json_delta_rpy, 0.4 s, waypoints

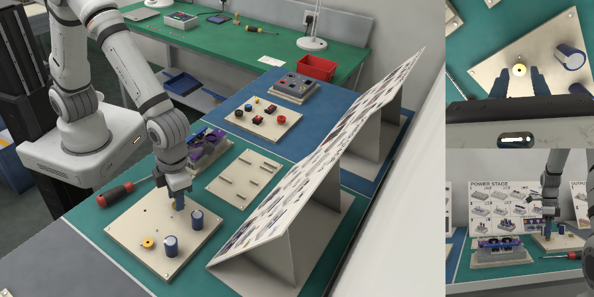R 493 -159 48, 0 1 -100, 78 -63 -1, 36. Camera 790 -610 671, -28 71 -65, 92 39 3

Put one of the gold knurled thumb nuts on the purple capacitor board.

{"arm": {"position": {"x": -0.5, "y": 0.5, "z": -12.1}, "rotation": {"roll": -0.3, "pitch": -0.2, "yaw": 0.3}}}
